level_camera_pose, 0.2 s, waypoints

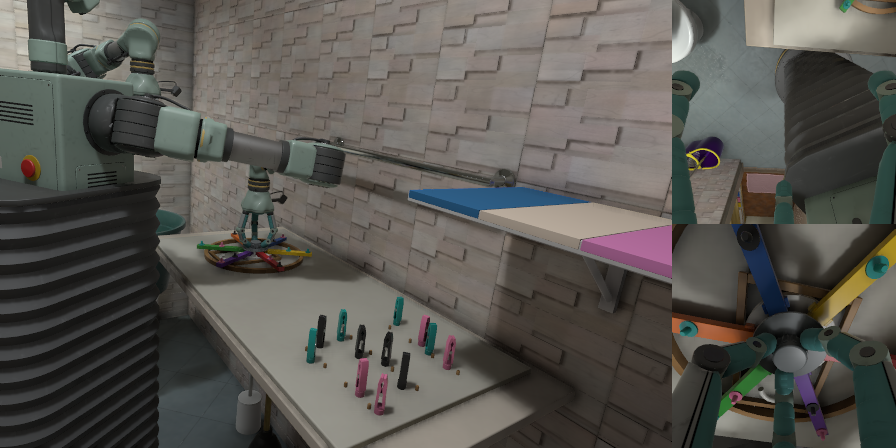R -190 385 1222, -1 100 2, 28 2 -96, 28, tips 0 -16 148, 22 12 147, -21 13 146. L -511 113 1236, 0 100 0, 93 0 -36, 142, tips 0 82 147, 71 -41 147, -71 -41 147. Base. Camera 1279, 3 25 97, 99 -10 0
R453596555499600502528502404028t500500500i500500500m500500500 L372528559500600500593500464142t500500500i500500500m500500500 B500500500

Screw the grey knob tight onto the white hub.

R453598554500600500462500407010t500516491i481490491m517490492 L373528559500600500593500464142
